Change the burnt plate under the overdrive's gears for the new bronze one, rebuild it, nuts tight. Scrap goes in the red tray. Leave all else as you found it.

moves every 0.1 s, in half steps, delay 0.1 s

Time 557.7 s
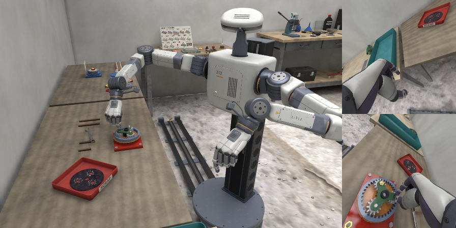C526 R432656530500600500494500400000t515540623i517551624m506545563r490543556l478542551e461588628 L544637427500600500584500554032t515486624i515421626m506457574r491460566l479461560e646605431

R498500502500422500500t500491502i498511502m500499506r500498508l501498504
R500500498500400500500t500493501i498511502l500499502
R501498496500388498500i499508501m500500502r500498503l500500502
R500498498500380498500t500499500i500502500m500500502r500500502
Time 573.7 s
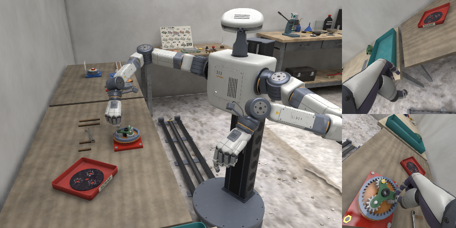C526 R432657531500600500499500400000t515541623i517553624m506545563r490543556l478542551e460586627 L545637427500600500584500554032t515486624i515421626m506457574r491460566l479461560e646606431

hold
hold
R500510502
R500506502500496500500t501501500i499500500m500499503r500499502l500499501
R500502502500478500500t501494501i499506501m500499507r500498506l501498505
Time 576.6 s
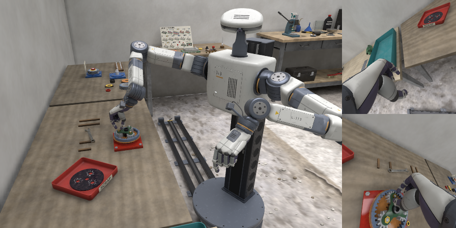C526 R432655531501600501402500522007t515531625i515563626m507543574r490541566l479539559e454577601 L544637427500600500584500554032t515486624i515421626m506457574r491460566l479461560e646606431

R500500500498380500500
R498500502498388500500
R498502502498400500500
R496504501498410500500
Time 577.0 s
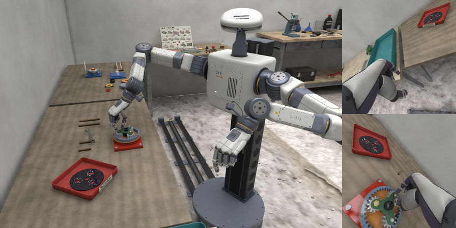C526 R432655531500600501416501445007t515531625i515563626m507543574r490541566l479539559e459584623 L544637428500600500584500554032t515486624i515421626m506457574r491460566l479461560e646606431

R496506499498422500500
R496506499498438500500
R496504499498464500500
hold
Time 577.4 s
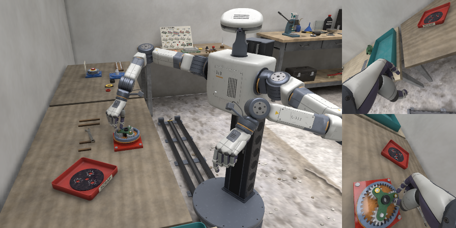C526 R432657531500600500453500412007t515531625i515563626m507543574r490541566l479539559e462586630 L544637427500600500584500554032t515486624i515421626m506457574r491460566l479461560e646606431

hold
hold
Rt500506500i500494500
R500500502
Rt500506500i501494500
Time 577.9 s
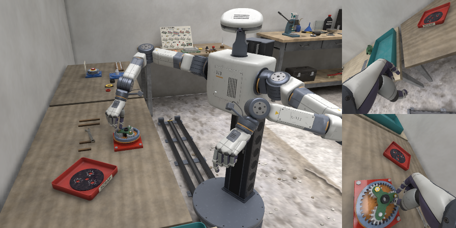C526 R432657531500600500455500411003t515534625i515560626m507543574r490541566l479539559e462586630 L544637427500600500584500554032t515486624i515421626m506457574r491460566l479461560e646606431

Rt501505499i501495499
Rt501507497i502492497m500500498r500500498l500500498
Rt501508497i502491497m500500497r500500497
Rt500505499i500495499m500500497l501500497
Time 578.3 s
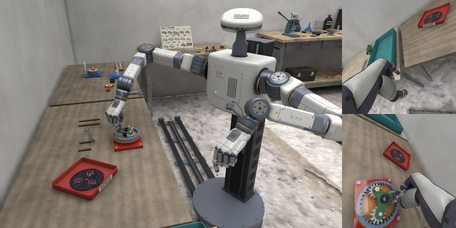C526 R432656531500600500455500411000t516541623i517554625m507543573r490541565l479539558e462586630 L544637427500600500584500554032t515486624i515421626m506457574r491460566l479461560e646606431

R502504500m500500497r500500497
R502506500t500504499i500495498m500500497r500500497l500500498
R500510500t500497501i500503501m500500504r500500502l500500502
R500512500502502498500i500504501r500499503l500499503
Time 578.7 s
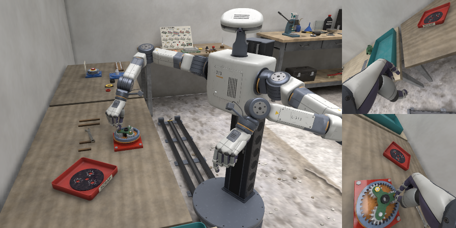C526 R432656531500600500454499411000t515541624i517553625m507543569r490540561l479539555e462586630 L544637427500600500584500554032t515486624i515421626m506457574r491460566l479461560e646606431

R500512502502504498500t500497501i499505501
Rt500497501r500500502l500500502
Ri499506502
R498502500500500500500t500496501i499506502
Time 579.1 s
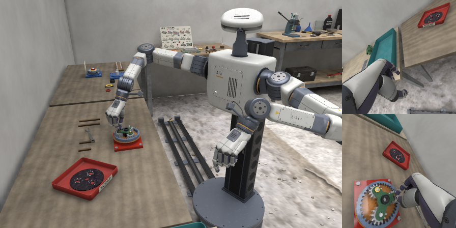C526 R432656531500600500453500412000t515540624i516554625m507543574r490540565l479539559e462586630 L544637427500600500584500554032t515486624i515421626m506457574r491460566l479461560e646606431

hold
Rt500495501i500500499
Ri500498499
Ri501497500
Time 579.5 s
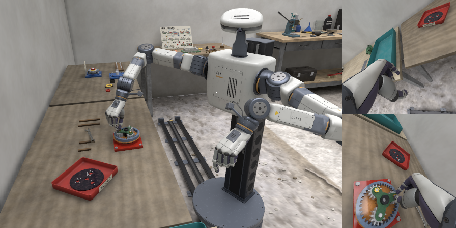C526 R432656531500600500453500412000t515538624i516558626m507543574r490540566l479539559e462586630 L544637427500600500584500554032t515486624i515421626m506457574r491460566l479461560e646606431

R500502500500502500500t500497501i500498500
R500506500500518500500
R502512502502542500500
R502514502502568500500e489514480
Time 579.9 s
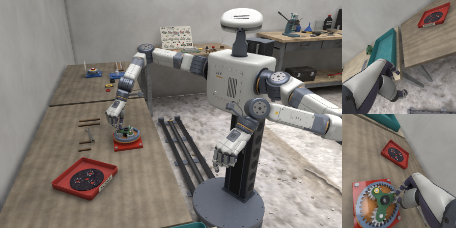C526 R432657531500600500446500416000t514536625i516556626m507543574r490540566l479539559e462586630 L544637427500600500584500554032t515486624i515421626m506457574r491460566l479461560e646606431

R502512500500588500500t501500500e483524469
R500510500500604500500t501502499
R500506500500614500500t502504499i501496499
R500506498500620500500t504505499i501495498
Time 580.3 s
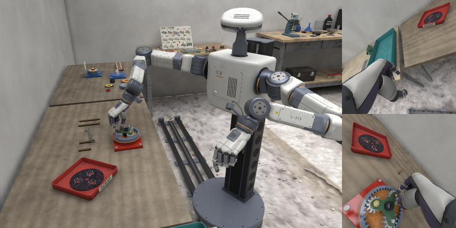C526 R432658531501600500408501461002t512534625i516559626m507543574r490540566l479539559e459589624 L544637428500600500584500554032t515486624i515421626m506457574r491460566l479461560e646605431

R500504498500626500500t505505499e471492383
R500504498502624502500i501495498
R500504498502624502500t508505500e485498384
R502506498502624500500t508506499i500494499e494492395
